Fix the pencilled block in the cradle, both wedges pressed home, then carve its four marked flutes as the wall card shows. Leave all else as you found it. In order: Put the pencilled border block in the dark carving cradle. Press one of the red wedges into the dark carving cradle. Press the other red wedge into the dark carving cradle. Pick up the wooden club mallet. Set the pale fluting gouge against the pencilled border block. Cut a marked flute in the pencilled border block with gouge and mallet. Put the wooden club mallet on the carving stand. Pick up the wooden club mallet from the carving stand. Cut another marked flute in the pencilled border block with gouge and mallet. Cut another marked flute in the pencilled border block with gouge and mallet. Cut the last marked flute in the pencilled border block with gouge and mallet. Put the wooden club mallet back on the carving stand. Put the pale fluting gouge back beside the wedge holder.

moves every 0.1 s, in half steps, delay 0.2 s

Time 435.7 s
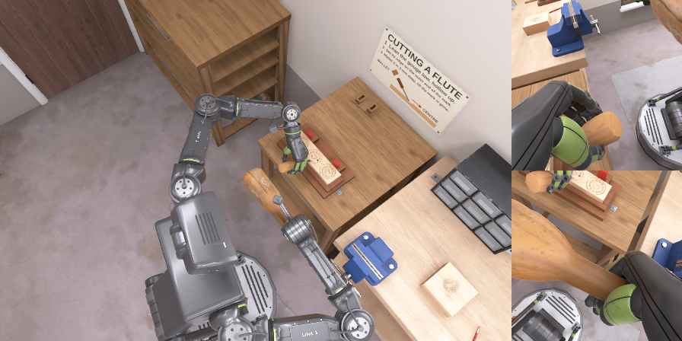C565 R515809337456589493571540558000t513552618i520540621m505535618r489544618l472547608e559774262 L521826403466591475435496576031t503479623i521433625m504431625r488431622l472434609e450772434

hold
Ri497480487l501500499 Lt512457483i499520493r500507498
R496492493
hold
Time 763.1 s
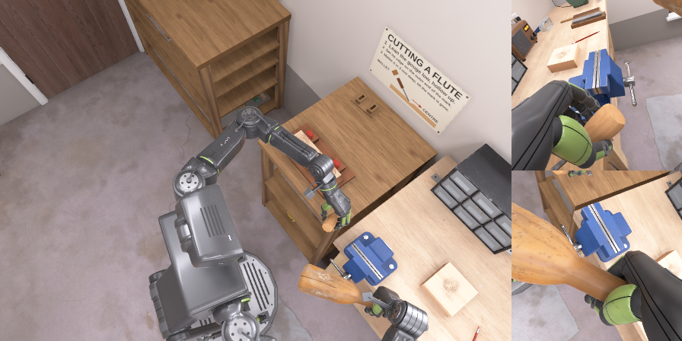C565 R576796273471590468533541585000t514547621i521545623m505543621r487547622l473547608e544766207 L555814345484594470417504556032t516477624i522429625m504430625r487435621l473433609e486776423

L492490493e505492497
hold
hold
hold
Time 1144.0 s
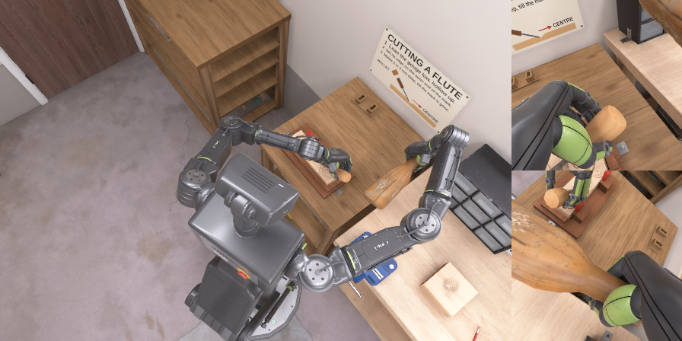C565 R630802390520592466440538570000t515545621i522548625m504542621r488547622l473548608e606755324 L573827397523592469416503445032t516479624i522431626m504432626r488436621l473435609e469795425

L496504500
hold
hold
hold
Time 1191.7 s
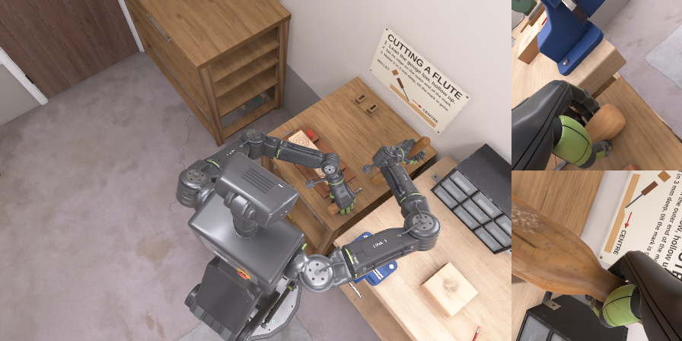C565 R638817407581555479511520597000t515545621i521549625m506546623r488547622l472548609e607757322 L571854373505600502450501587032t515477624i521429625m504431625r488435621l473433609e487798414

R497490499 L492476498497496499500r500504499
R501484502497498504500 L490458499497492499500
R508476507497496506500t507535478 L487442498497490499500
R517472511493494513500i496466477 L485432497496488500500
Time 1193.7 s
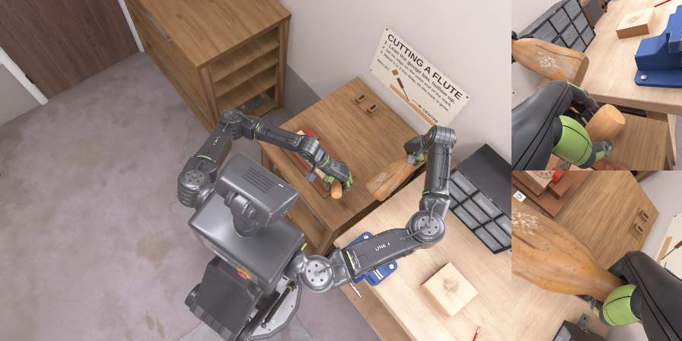C565 R632802396537589474451543576000t514545621i522549625m504545622r488547622l472548609e607751320 L565820380509597479402513516032t515477624i520429625m504431625r488435621l473433609e469788428

R482490483490494515500t507534480 L502494529489466501500
R488492491i495463475 L504494528489466501500
Rt508534479 L503494530489464501500
R495494498496502505500 L504496529489464501500
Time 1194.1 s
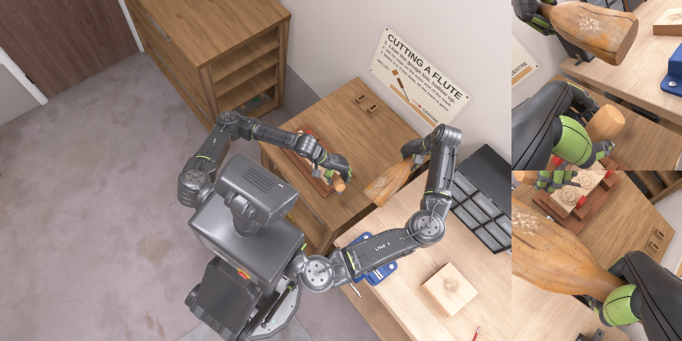C565 R627800391527591469439541568000t514545621i521549625m504544622r488547622l472548609e607751321 L567820386514595473401511489032t515477624i520429625m504431625r488435621l473433609e467790428

L504500528489466501500e501506497
L504506525489472501500e501504497
R494494497497500504500 L505510522492478502500t500464487r500503500
L504516516496484500500
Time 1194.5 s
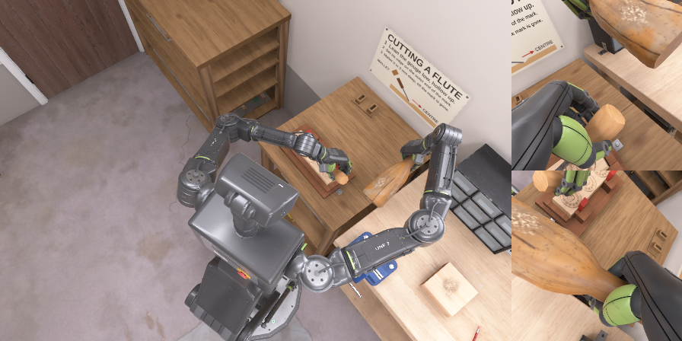C565 R627800391526591468439542568000t514545621i521549625m504544622r488547622l472548609e607751321 L569819392520593470407508463032t515477624i520429625m504431625r488435621l473433609e466792427

L504518512497486499500
Rt508534480i495463474 L501514506498490501500
L500508504
L498502501500498500500
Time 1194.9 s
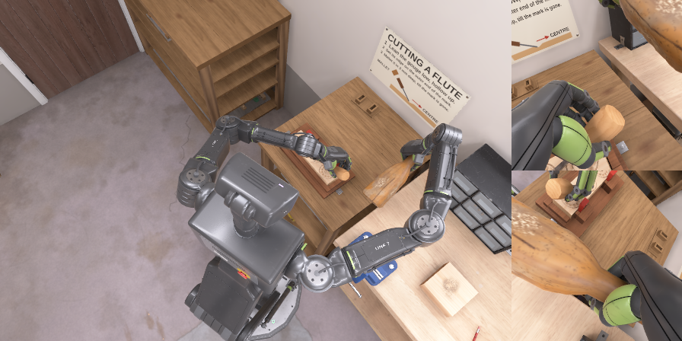C565 R627800391526591467439541568000t514545621i521549625m504544622r488547622l472548609e607751321 L571823396524592468414505450032t513477624i520429625m504431626r487435622l473433609e466795426

hold
hold
Lt503464486
hold
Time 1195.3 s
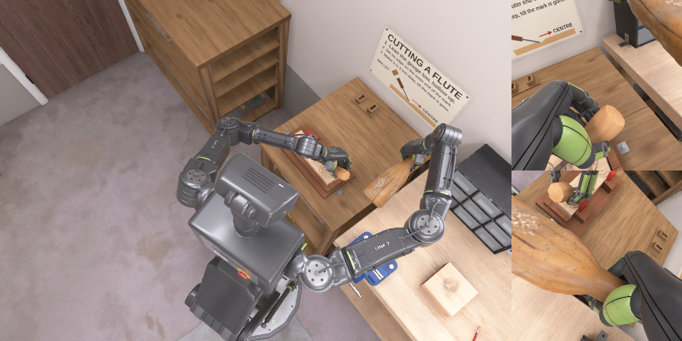C565 R627800391526591467439542568000t514545621i521548625m504544622r488547622l472548609e607751321 L571824397525592468415505448032t513477624i520430625m504431626r487435622l473433609e467796426

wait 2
R494494497
hold
R495492496497500504500
R496492497
hold
L496498500
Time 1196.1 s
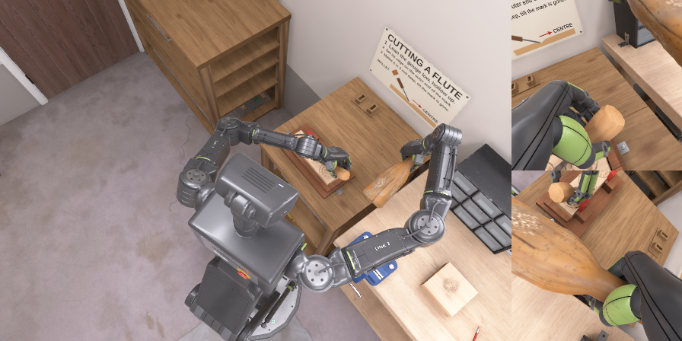C565 R627800390526591467439542568000t514545621i521548625m504544622r488547622l472548609e607751321 L571824397524592468415505448032t513477624i520429625m504431626r487435622l473433609e467796426

L498500501501498502500t504464487i500520494
L498502501502496504500
L499502498502496504500
L497504499502498504500
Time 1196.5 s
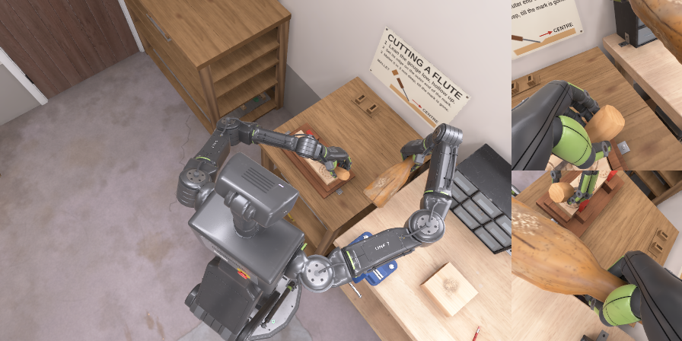C565 R627800391526591467439541568000t514545621i521548625m504544622r488547622l472548609e607751321 L571825397524592469415504447032t514477624i521429625m504431626r487435622l473433609e467796426

L497506499
L496504500
hold
hold
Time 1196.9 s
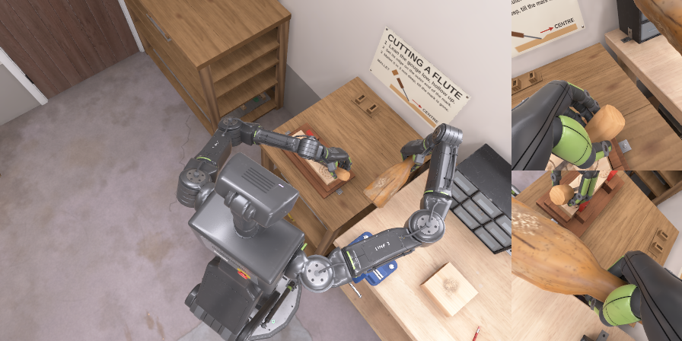C565 R627800391526591467439542567000t514545621i521548625m504544622r488547622l472548609e607751321 L572826397522593470416503446032t514477624i521429625m504431626r487435622l473433609e468796425

hold
R466530546506518506500 L496498497
R435566594514538509500e483534545 L498500496
R416582618518544504500t509534479i495463474e480538552
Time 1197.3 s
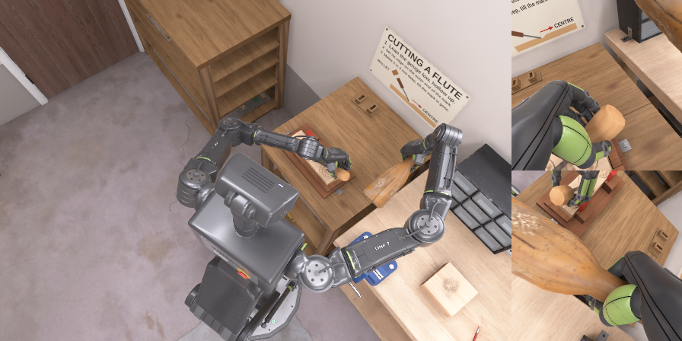C565 R627801391525591468440541569000t514545621i521548625m504544622r488547622l472548609e607751321 L571827397522593470416503446032t514477624i521429625m504431625r487435622l473433609e468796425

R429562595516534500500e482530539
R510476476494494506500t510535478i495463473l501500500e501494497
R587392367473458510500t510538477i496467475l502496499e514460463 Lt511462486i500515495m501513495r501507498
R588396368480464509500t510536479i495465475l501497499e512462467
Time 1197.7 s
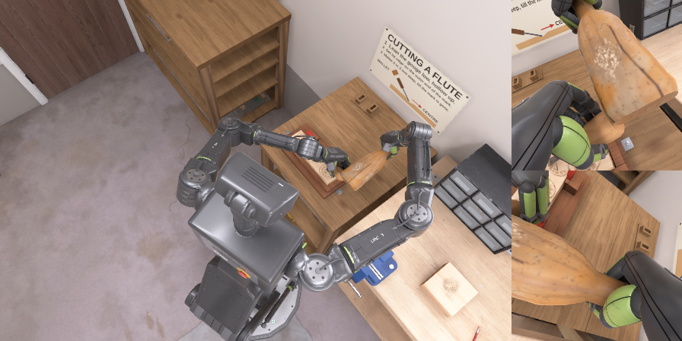C565 R613816410517594472455533583000t514543621i521545624m504543622r488547622l472550609e603758330 L571828399522593471416502445032t507479624i521433625m504432625r487433623l473433609e468796425

R536452435489482508500 Lt508462486i499517495r500503499
R501488488
hold
R491492505i495463473
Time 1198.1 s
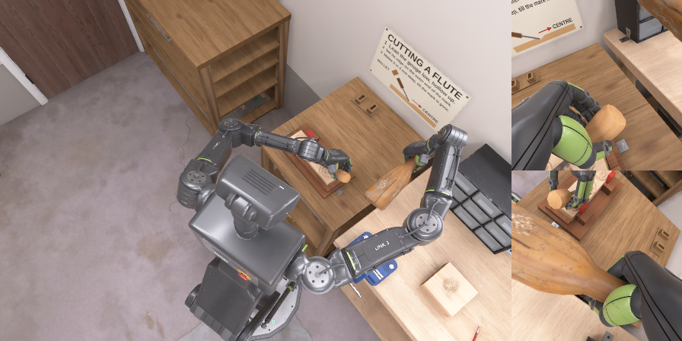C565 R628801389521591465438540568000t514545621i521548625m504543622r488547622l473546608e606752324 L572827396522593471416503446032t516478624i521430625m504432625r487436622l473433609e468796425

hold
Ri495463474 Lt502464486i499520494r500501500
hold
R497494495 L498496496
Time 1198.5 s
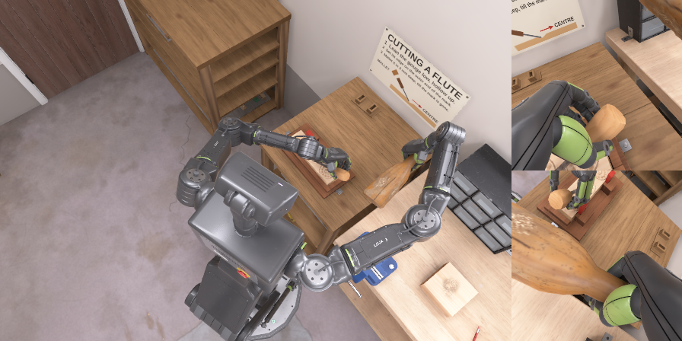C565 R628800391521591464439541568000t514545621i521548624m504543622r488547622l473546608e605751324 L571827398523593470416503446032t516478624i521429625m504432625r487436622l473433609e468796425

R495494496 L498496496
R494494494
hold
hold
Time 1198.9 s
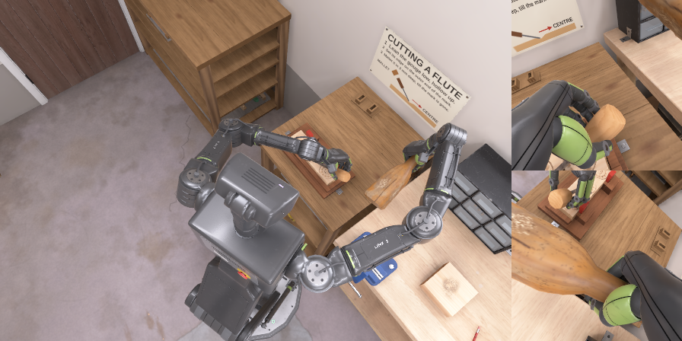C565 R628801390521591465439540568000t514545621i521548625m504543622r488547622l473546608e606751324 L572827397522593470416503446032t516478624i520429625m504432625r487435622l473433609e468796425

R495492498
hold
L498492501
L501488502
L500494500
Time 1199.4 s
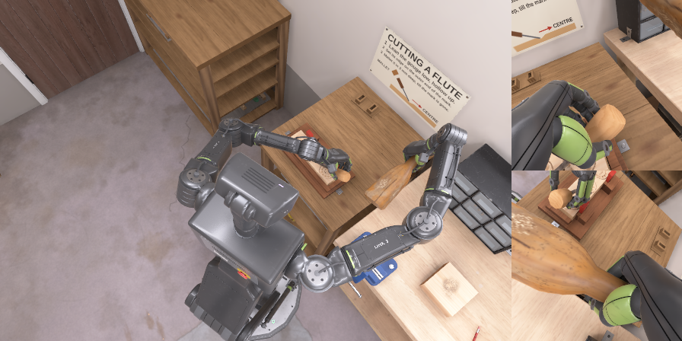C565 R628800390521591465439540568000t514545621i521548625m504543622r488547622l473546608e606751324 L572827397522593470416503446032t516478624i520429625m504432625r487435622l473433609e469796425

L497502499
L496504500
Lt501464487i500520494
hold
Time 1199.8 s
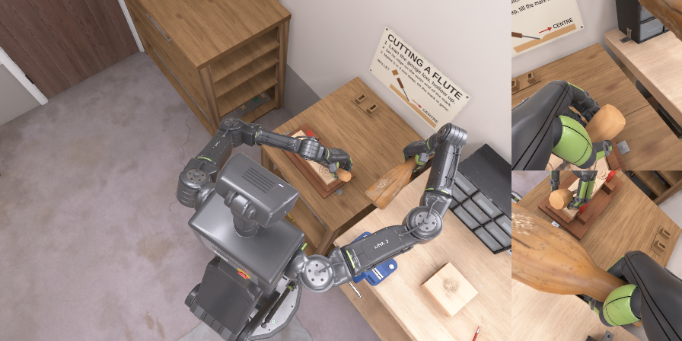C565 R628800390521591465439540568000t514545621i521548625m504543622r488547622l473546608e606751324 L572827397522593470416503446032t516478624i520429625m504432625r487435622l473433609e469796425

hold
hold
hold
L496498500
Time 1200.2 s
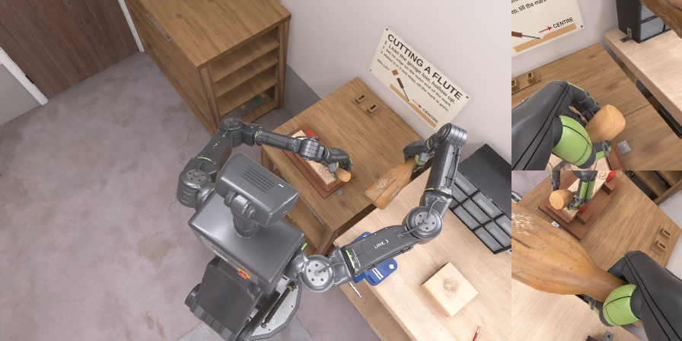C565 R628800390521591465439540568000t514545621i521548625m504543622r488547622l473546608e606751324 L572827397522593470416503446032t514478624i521430625m504431625r487435622l473433609e469796425

L495498503
hold
L496496502
hold
hold
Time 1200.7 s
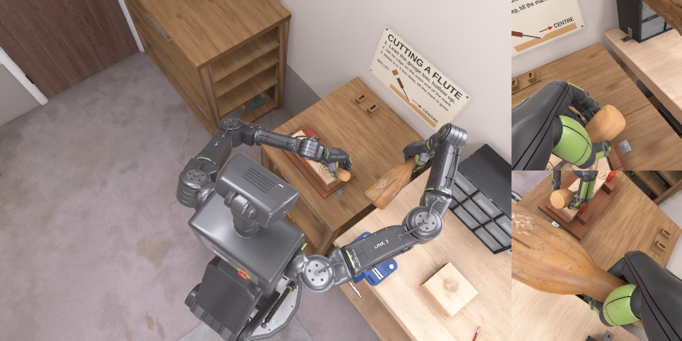C565 R628800390521591465439540568000t514545621i521548625m504543622r488547622l473546608e606751324 L572827398522593470416503446032t514478624i521430625m504431625r487435622l473433609e468796425

L495492496
L494488494
L495494496
L496502497
L496504497
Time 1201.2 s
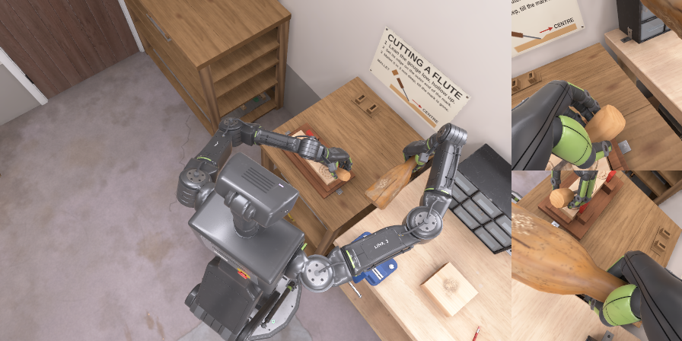C565 R628800390521591465439540568000t514545621i521548625m504543622r488547622l473546608e606751324 L572826397522593470416503446032t514478624i521430625m504431625r487435622l473433609e469796425

hold
Lt504464487i499519494r501503499
hold
hold
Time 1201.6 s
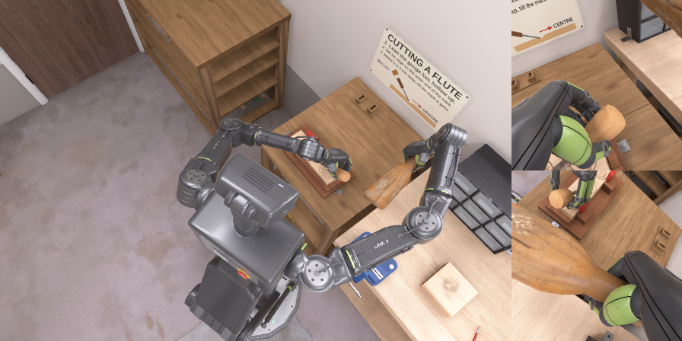C565 R628800390521591465439540568000t514545621i521548625m504543622r488547622l473546608e606751324 L572827397522593470416503446032t514478624i521430625m504431625r487435622l473433609e468796425

L496492500
L495490498
L495494498
L495502498
